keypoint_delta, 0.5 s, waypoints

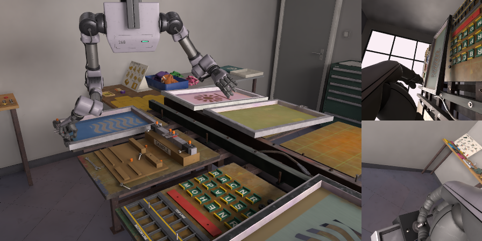R -589 632 1352, 0 100 0, -96 1 27, 0, tips 12 36 108, 22 55 109, 5 45 63, -12 43 56, -28 40 50. L 236 386 1335, 62 74 -28, 13 26 96, 96, tips 15 12 123, 26 -105 124, 5 -106 125, -16 -106 122, -40 -102 103. Base. Camera 668, 0 36 93, 100 0 0

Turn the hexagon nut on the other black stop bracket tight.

R496500496500501523502501479t501497500i500504500m500500502r500499502l500500501 L500500500 B500500500
